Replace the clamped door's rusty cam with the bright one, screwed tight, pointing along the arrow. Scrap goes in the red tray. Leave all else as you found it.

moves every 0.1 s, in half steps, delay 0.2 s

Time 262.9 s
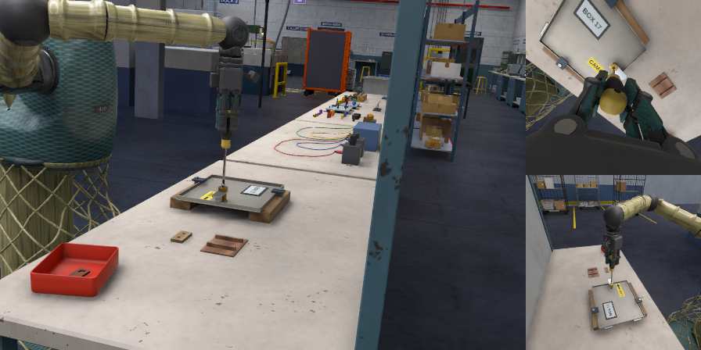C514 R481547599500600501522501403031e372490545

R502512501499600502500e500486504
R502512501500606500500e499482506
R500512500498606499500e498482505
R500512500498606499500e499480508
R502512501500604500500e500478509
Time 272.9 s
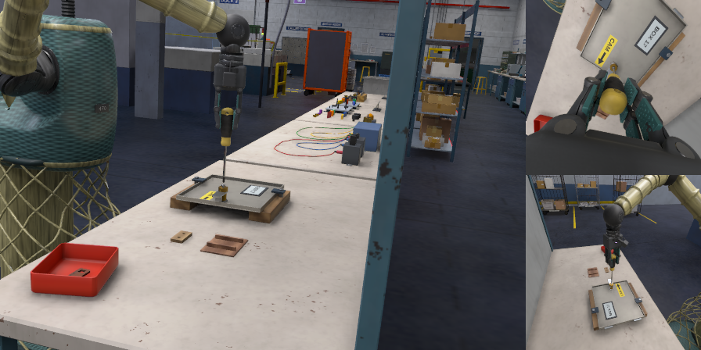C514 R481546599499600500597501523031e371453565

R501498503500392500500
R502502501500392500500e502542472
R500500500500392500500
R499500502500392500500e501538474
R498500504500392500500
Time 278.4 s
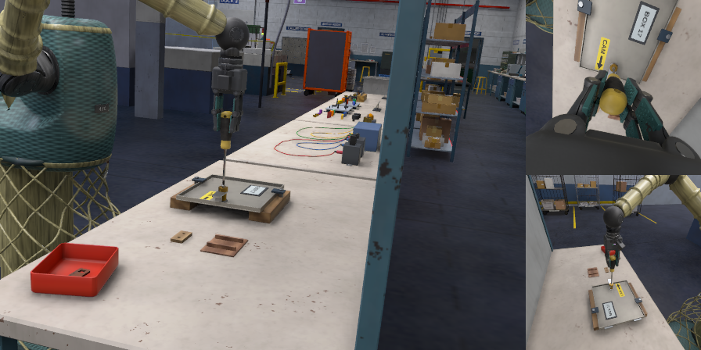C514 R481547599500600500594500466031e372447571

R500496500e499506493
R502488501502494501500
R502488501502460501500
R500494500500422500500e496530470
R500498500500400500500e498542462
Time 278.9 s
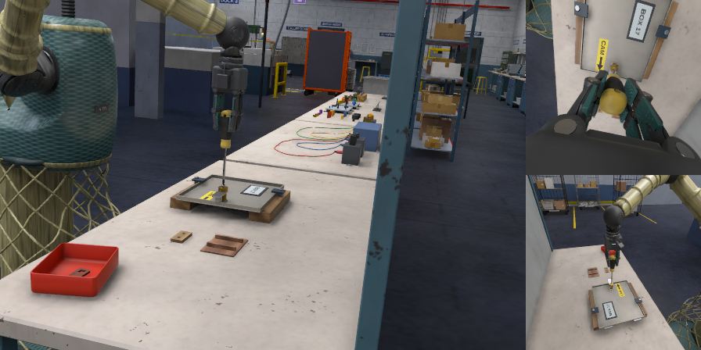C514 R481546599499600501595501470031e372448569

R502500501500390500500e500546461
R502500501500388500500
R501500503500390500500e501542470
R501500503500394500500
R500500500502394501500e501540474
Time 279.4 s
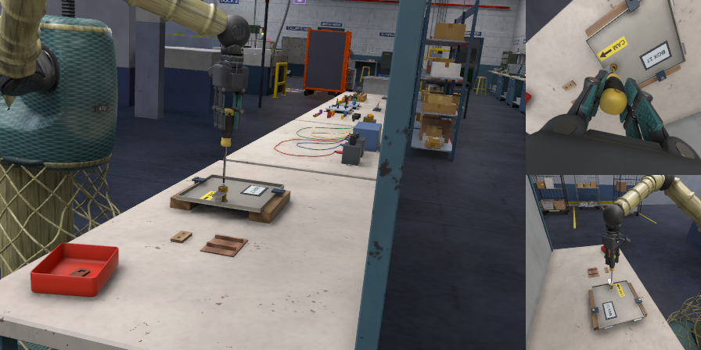C514 R481546599499600500579501562031e371459560

R500500500502392501500
R501500503500390500500e502538477
R500500504500392500500
R499502502500392500500e500536480
R499500502500392500500
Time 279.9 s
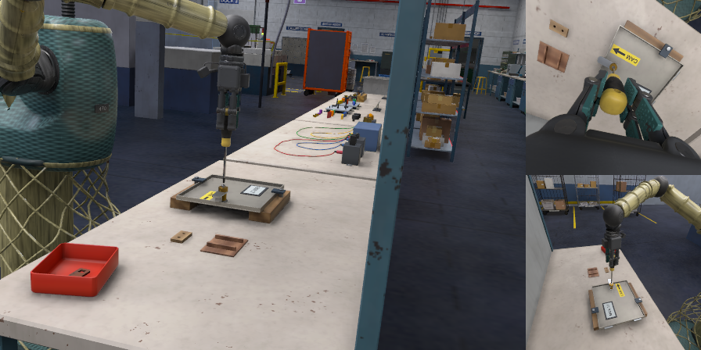C514 R481546599500600499480501598031e372469554

R499500502500394500500e501534483
R499498502500396500500
R499500502502396501500e500532485
R499500502502396501500
R500502500500396500500e503530488
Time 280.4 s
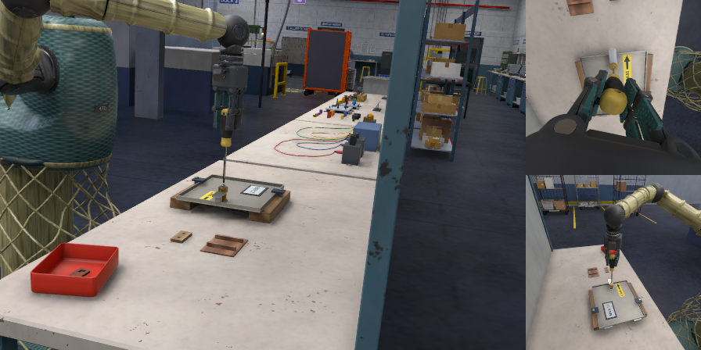C514 R481546599501600499411501545031e372478550

R500500500500396500500
R499500502500398500500e502528490
R499498502500398500500
R500500500500398500500e502528490
R500498500502398501500
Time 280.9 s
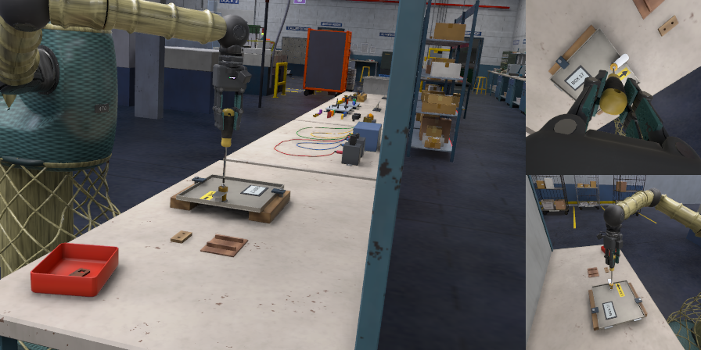C514 R481546599501600500413501452031e372485547

R500502500502404501500e503524493
R499500502500440500500
R499500502500478500500
hold
hold
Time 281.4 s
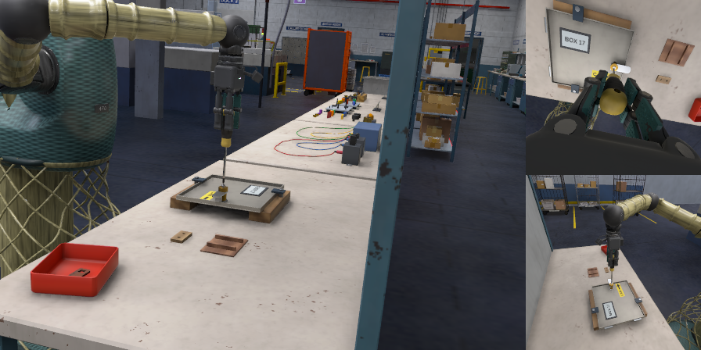C514 R481546599500600501469501405031e373489545

R500504500
R501508498
R500510500
R500510500500506500500
R499508502500540500500e500500500
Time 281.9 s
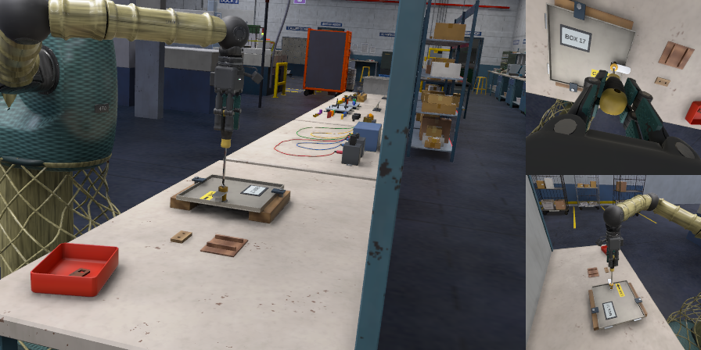C514 R481547599500600501470501405031e372490545

R501508503500578500500e498490504
R502508501500596500500e499482506
R502508501500604500500e498480505
R501508503500604500500e499482506
R501506503500604500500e499478508
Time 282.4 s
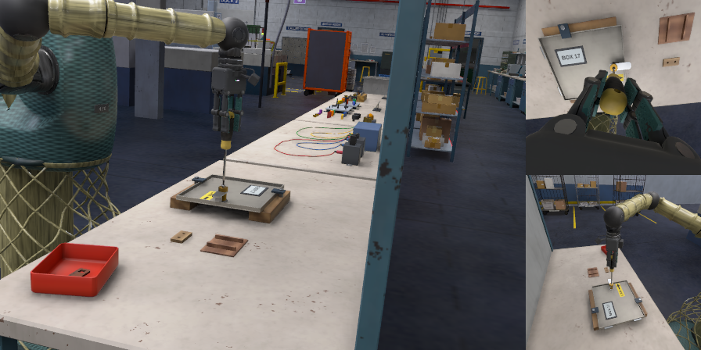C514 R481547599501600500423501437031e372486546

R501506503500604500500
R500506500500606500500e498476510
R499506502500606500500
R500506500500604500500e499480508
R502506501500604500500
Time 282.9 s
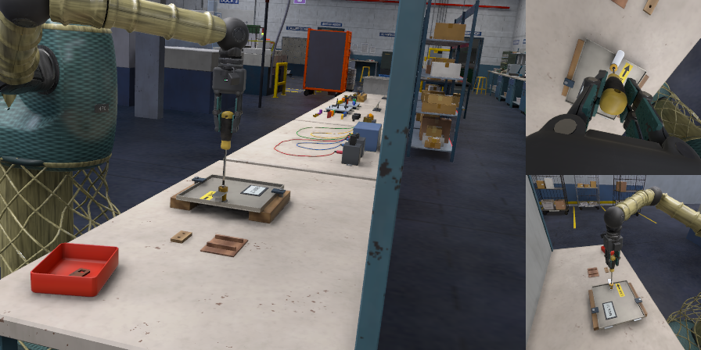C514 R481547599501600499404501529031e372478549

R502506501500606500500e501474513
R501506503500606500500
R501506503501606498500e500472515
R500506500501608498500
R502506501501610498500e500472515
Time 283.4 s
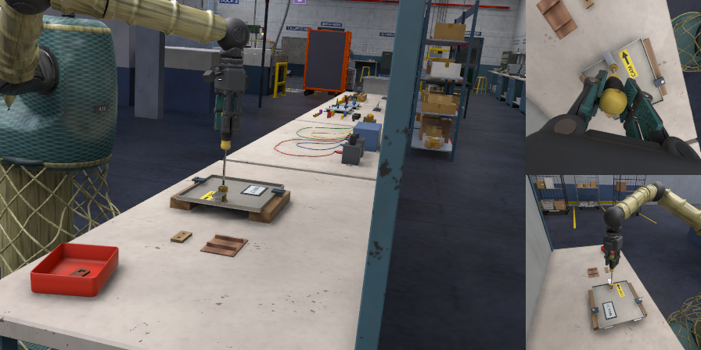C514 R481547599500600499470501595031e372471553

R502506501500608500500
R502506501500608500500e502468521
R500506500501610498500
R499506502501610498500e500464524
R499506502500608500500e502466525
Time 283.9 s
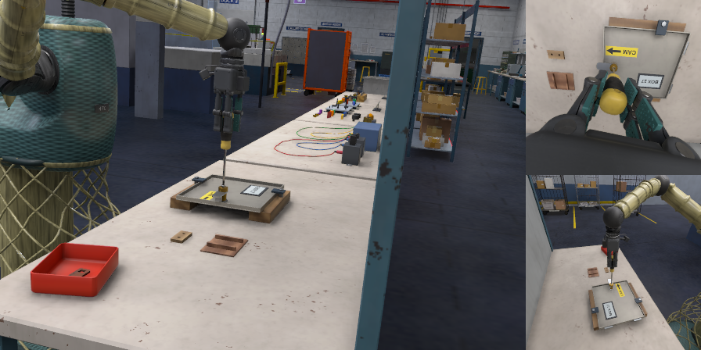C514 R481548599499600499565501576031e372461559

R502506501500610500500e502464529
R502506501500606500500
R499506502500602500500e503464532
R499506502500570500500
R500506500500530500500
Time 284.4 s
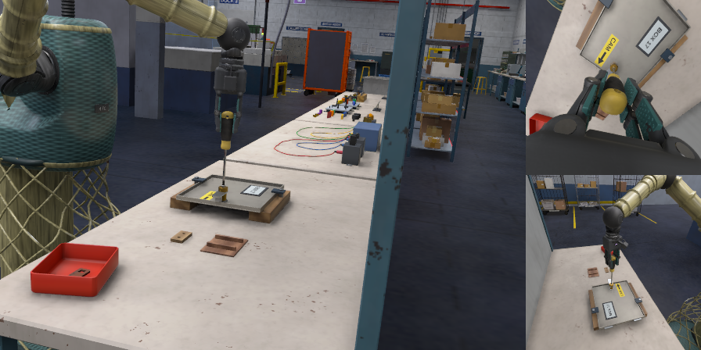C514 R481548599499600500598501478031e372451567

R500506500500508500500
hold
hold
R500498500
R500490500
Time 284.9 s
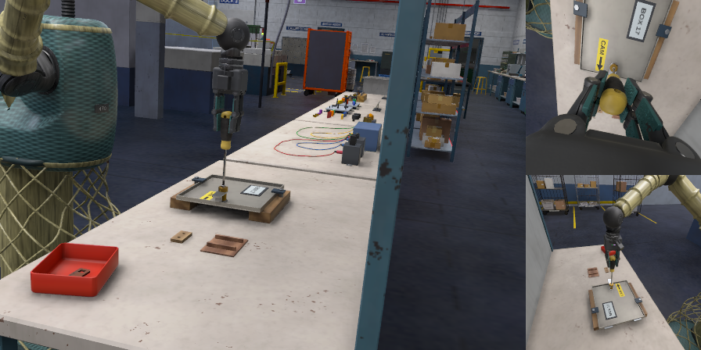C514 R481548599499600500594501465031e372449569

R500486500500472500500e495510487
R499490502500432500500e497528472
R500500500502406501500e500538467
R501502498502396501500e500542467
R502500501500394500500e501542470
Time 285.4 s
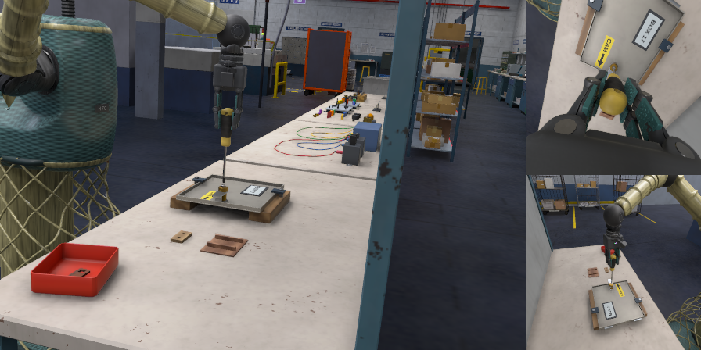C514 R481546599499600500598501518031e371454564

R501498503500392500500
R499500502500392500500e501538474
R499502502500392500500e500542471
R500502500502392501500
R500500500502392501500e503536479
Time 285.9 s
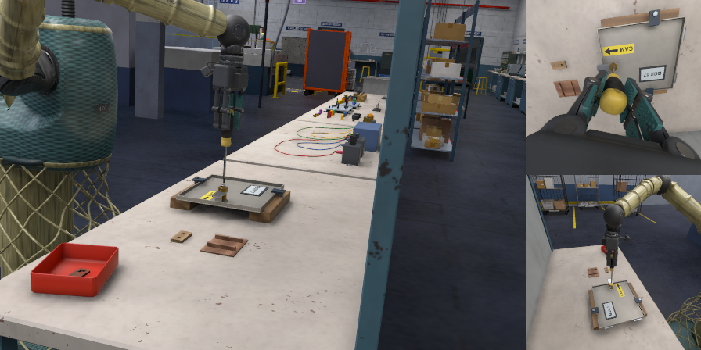C514 R481546599500600499546501589031e371465557

R501498503500392500500e501538478
R499500502500394500500
R499500502500394500500e502530486
R499500502500398500500
R499500502500396500500e502532486
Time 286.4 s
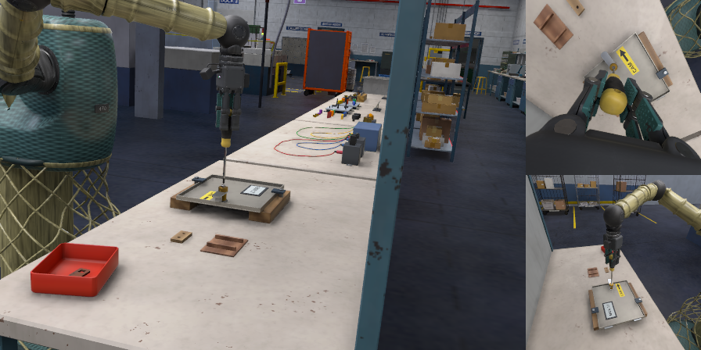C514 R481546599500600499450501587031e371473552

R499498502500396500500
R500500500500398500500e503530488
R502500501500398500500
R500502500500398500500e503528488
R499500502500396500500
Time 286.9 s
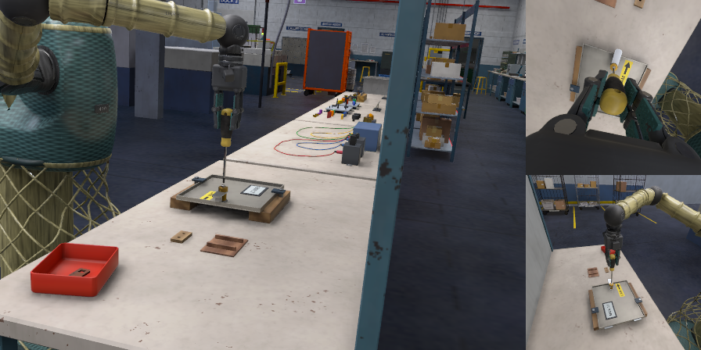C514 R481546599501600500400501508031e372481548

R499500502500396500500e504528491
R500498500499396502500
R500500500499398502500e503526493
R499500502502400501500
R499500502502420501500
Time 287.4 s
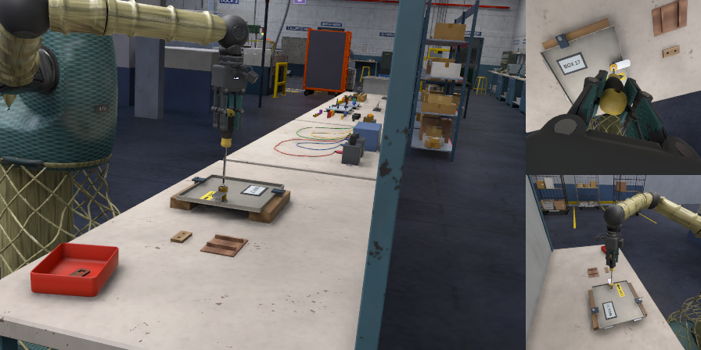C514 R481546599500600500437500422031e372488546

R500498500500460500500e502512496
hold
hold
hold
R501504503500500500500
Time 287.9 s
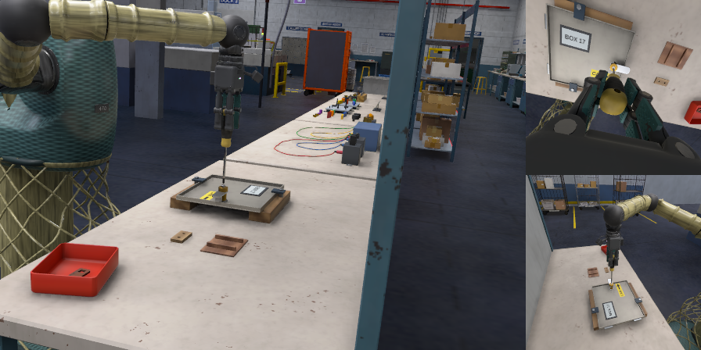C514 R481546599500600500470500405031e373491545

R501508503
R502512501
R500512500500506500500
R499508502500540500500
R499508502500578500500e497488503
R501508503500596500500e498488504
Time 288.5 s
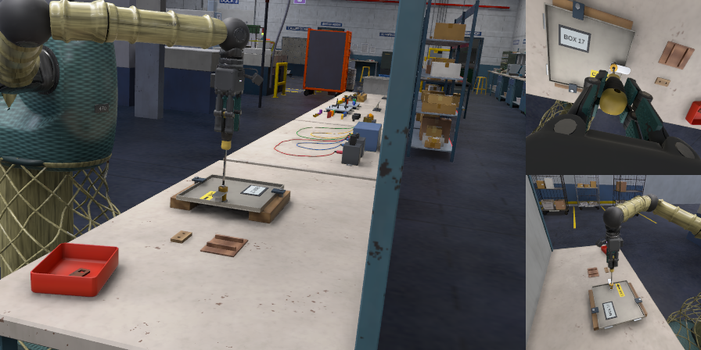C514 R481547599500600500464500407031e373490545

R502508501500602500500e499482506
R502508501500604500500e499482506
R502508501500606500500e499478508
R501508503500604500500e499476508
R501508503500604500500e499478508
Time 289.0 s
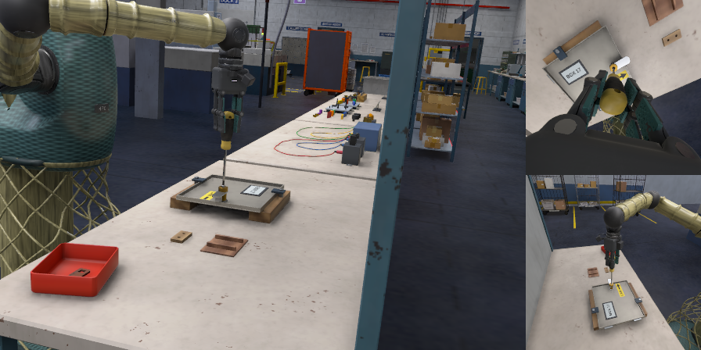C514 R481548599501600500404500471031e372484547

R502508501501604498500e499480508
R502508501501604498500e498478510
R502508501501606498500e498476510
R502508501501606498500e500476511
R502508501501604498500e499474513
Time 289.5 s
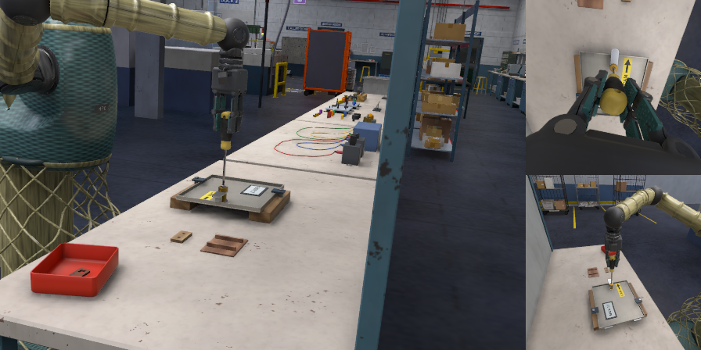C514 R481548599500600499429501570031e372477550

R502506501501606498500e499474513
R502506501501608498500
R500506500501610498500e498470514
R499506502501608498500
R502506501500608500500e500470520
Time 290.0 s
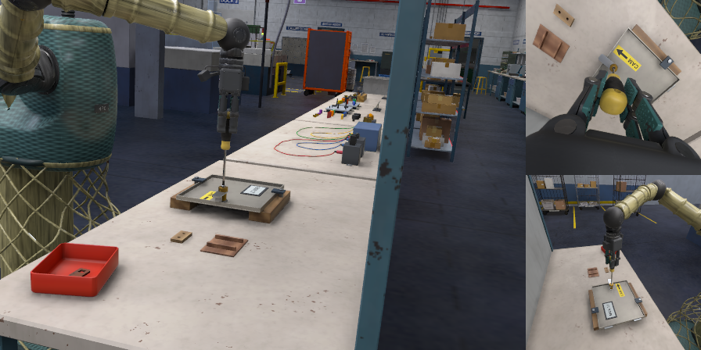C514 R481548599499600499510501599031e372469554

R502506501500608500500
R500506500500610500500e499466522
R499506502498610499500e499466522
R499506502500610500500
R500506500500606500500e501462531
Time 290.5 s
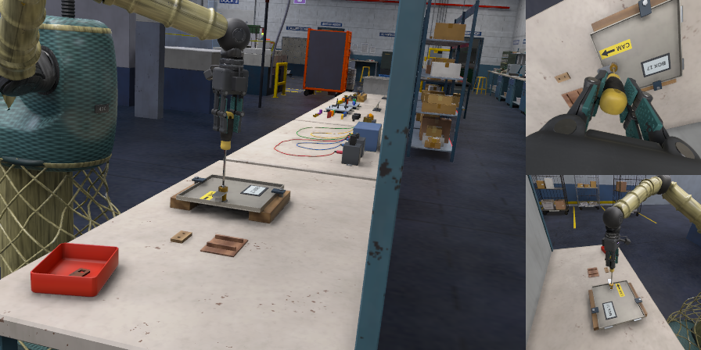C514 R481548599499600500590501544031e372459560

R499506502500600500500
R499506502500570500500e504474521
R501506503500530500500
hold
R500506500
